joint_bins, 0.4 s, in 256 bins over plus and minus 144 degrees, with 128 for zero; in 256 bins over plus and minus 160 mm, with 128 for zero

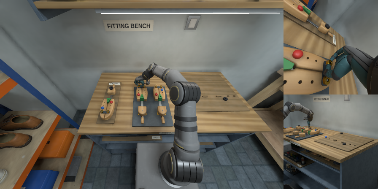R joints 3 43 19 73 24 46 -69, 585 180 66, 0 0 -100, 45 90 0, 6, tips 15 25 90, 15 51 92, 5 38 53. Torso joints 474. Base. Head 0 49. Camera 18 159 623, 65 0 -76, 0 -100 0

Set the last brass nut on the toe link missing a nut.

128 128 128 128 128 127 128 0 128 128 128 128 128 128 128 128 128 128 128 128 128 128 128
